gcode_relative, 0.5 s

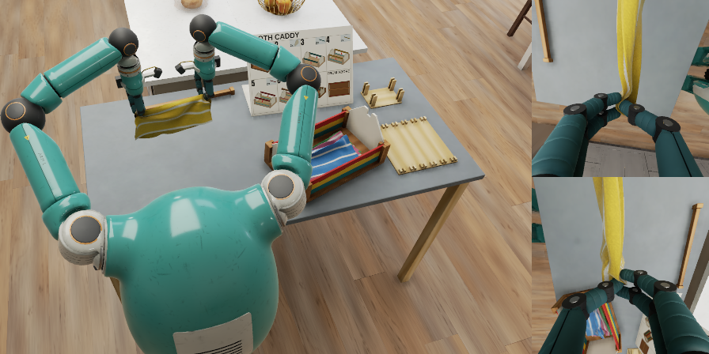R 477 -136 1166, 5 1 -100, 99 12 5, 0, tips 0 -4 143, 12 8 146, -12 0 143. L 454 66 1168, 4 0 -100, -99 -11 -3, 0, tips 0 7 143, 12 -6 145, -12 -6 145. Base. Camera -595 50 2090, 60 -22 -77, -29 -95 5

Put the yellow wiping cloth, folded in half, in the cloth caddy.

T1 G91 G1 X-27.1 Y-41.3 Z10.7 A-0.2 B0.1 C3.3 S0.0
T2 G91 G1 X-39.4 Y-41.1 Z11.3 A-0.2 B0.4 C3.4 S0.0
